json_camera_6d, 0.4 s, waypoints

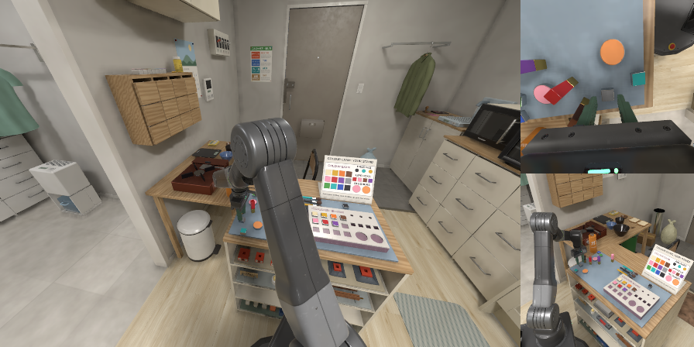R -86 190 807, 0 85 52, -26 51 -82, 37. Base. Camera 639, 0 -85 -52
{"arm": {"position": [-0.086, 0.190, 0.807], "rotation": [0.966, 0.134, -0.220, -0.258, 0.508, -0.822], "gripper": 0.037}, "base": [0.000, 0.000, 0.000]}

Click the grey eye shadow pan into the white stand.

{"arm": {"position": [-0.086, 0.209, 0.817], "rotation": [0.966, 0.135, -0.219, -0.258, 0.507, -0.822], "gripper": 0.037}, "base": [0.000, 0.000, 0.000]}
